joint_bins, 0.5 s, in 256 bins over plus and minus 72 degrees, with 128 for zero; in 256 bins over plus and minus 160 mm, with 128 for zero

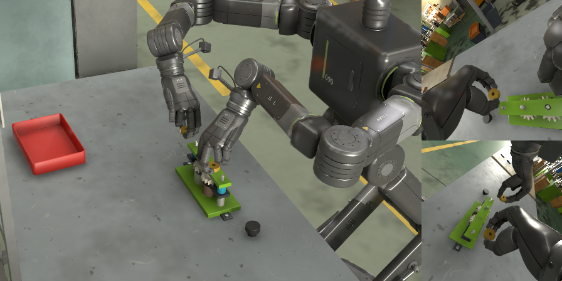R joints 90 40 -82 95 112 -67 -40, 461 -83 144, 0 0 -100, -2 100 0, 21, tips 15 29 124, 24 65 125, 6 64 125, -10 42 56, -22 42 51. L joints 93 26 -85 114 56 -105 103, 461 72 144, 0 1 -100, -93 -37 0, 21, tips 15 -29 124, 24 -64 125, 6 -65 126, -10 -43 56, -22 -42 51. Torso joints 285. Base. Camera 1080 1219 1106, -39 -73 -57, -90 43 6

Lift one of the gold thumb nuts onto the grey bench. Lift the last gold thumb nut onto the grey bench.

132 121 122 109 115 139 154 16 128 128 128 128 128 128 128 128 128 128 128 128 128 128 128 126 134 129 104 127 166 75 16 128 128 128 128 128 128 128 128 128 128 128 128 128 128 128 127 128 128 128
